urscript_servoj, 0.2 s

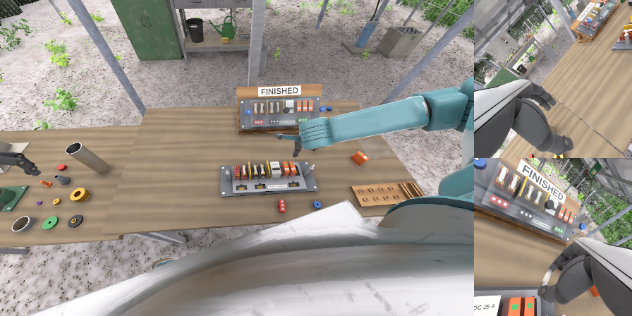R joints 89 67 -119 131 33 -86 125, 378 -350 100, -1 0 -100, 67 -74 0, 21, tips 15 22 125, 15 70 125, 6 45 63. L joints 62 99 -58 119 100 -50 -11, 388 400 263, 0 0 -100, -87 50 -1, 66, tips 15 -6 124, 21 -88 125, 4 -87 125. Torso joints 384. Base. Head -18 57. Camera 111 -22 587, 52 -17 -84, -31 -95 0
servoj([1.5592, 1.1693, -2.0820, 2.2807, 0.5735, -1.5029, 2.1829]) # right
rq_move(200) # right
set_thumb([0.015, 0.022, 0.125]) # right
set_index([0.015, 0.070, 0.125]) # right
set_middle([0.006, 0.045, 0.063]) # right
servoj([1.0801, 1.7259, -1.0193, 2.0818, 1.7537, -0.8813, -0.1885]) # left
rq_move(79) # left
set_thumb([0.015, -0.006, 0.124]) # left
set_index([0.021, -0.088, 0.125]) # left
set_middle([0.004, -0.087, 0.125]) # left
set_torso([0.384])
set_base([0.000, 0.000, 0.0000])
set_head([-0.3126, 0.9934])

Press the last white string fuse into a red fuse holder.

servoj([1.5572, 0.9905, -2.0884, 2.3066, 0.5674, -1.5413, 2.2051]) # right
rq_move(241) # right
set_thumb([0.016, 0.031, 0.123]) # right
set_index([0.016, 0.061, 0.124]) # right
servoj([1.0809, 1.7266, -1.0191, 2.0813, 1.7564, -0.8813, -0.1901]) # left
